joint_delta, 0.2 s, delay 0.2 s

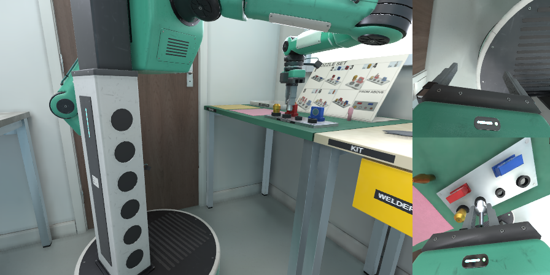R joints 51 68 -61 122 74 -91 94, 460 -345 877, 0 -1 -100, -69 -72 0, 26. L joints -38 9 -10 81 0 -36 1, 84 263 362, 9 0 -100, -21 -98 -2, 110. Torso joints 623. Base. Camera -402 -665 941, 72 65 -24, 67 -74 1

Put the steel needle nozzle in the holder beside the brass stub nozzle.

R496493498503494501509489 B500500500
